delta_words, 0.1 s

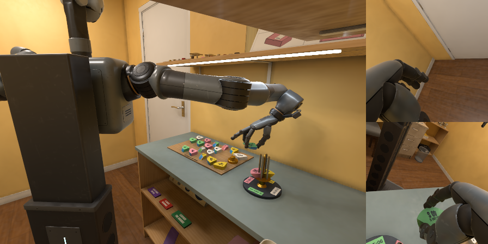R 316 296 724, -7 100 -6, -98 -6 20, 60, tips 19 47 120, 28 94 125, 6 153 101, -17 93 121. L -762 87 1046, 1 100 0, -6 0 -100, 96, tips 17 13 122, 29 -106 123, 6 -107 125, -18 -107 121. Base. Camera 495, 0 25 97, 100 1 0

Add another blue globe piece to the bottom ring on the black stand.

R right 27 down 3 near 34 ccw 4 close 15t502509496i499491501r500497499 L right 0
